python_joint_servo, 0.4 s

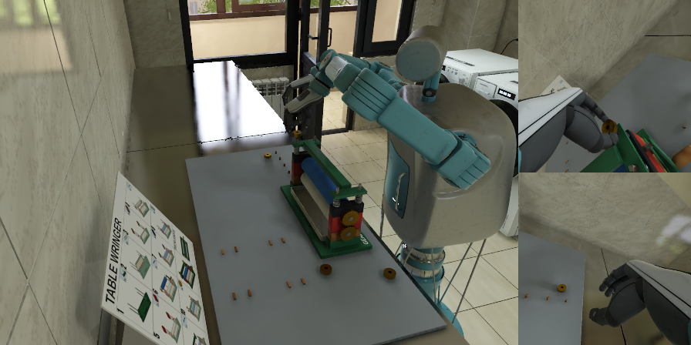R joints 117 96 -83 131 79 -69 53, 447 -375 184, 18 21 -96, 97 -21 14, 36, tips 15 22 125, 21 72 125, 4 72 125. L joints 137 4 -95 96 91 -94 104, 465 -31 230, -1 0 -100, -96 -26 1, 12, tips 15 -27 124, 15 -65 125, 7 -45 63. Torso joints 240. Base. Camera 560 1052 713, 2 -87 -50, -100 -1 -2
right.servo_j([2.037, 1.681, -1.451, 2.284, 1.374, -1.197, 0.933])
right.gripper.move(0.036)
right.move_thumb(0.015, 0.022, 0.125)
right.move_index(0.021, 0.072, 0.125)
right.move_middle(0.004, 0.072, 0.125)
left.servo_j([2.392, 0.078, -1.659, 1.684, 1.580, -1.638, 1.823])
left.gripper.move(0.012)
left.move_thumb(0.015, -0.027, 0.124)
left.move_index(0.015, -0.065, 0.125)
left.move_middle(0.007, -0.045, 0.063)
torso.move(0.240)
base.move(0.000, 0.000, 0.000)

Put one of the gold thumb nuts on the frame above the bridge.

right.servo_j([2.039, 1.680, -1.449, 2.284, 1.376, -1.199, 0.933])
right.move_thumb(0.015, 0.022, 0.124)
right.move_middle(0.004, 0.073, 0.125)
left.servo_j([2.383, 0.083, -1.676, 1.710, 1.569, -1.618, 1.847])
left.gripper.move(0.000)
left.move_thumb(0.016, -0.039, 0.121)
left.move_index(0.017, -0.054, 0.122)
left.move_middle(0.007, -0.044, 0.063)
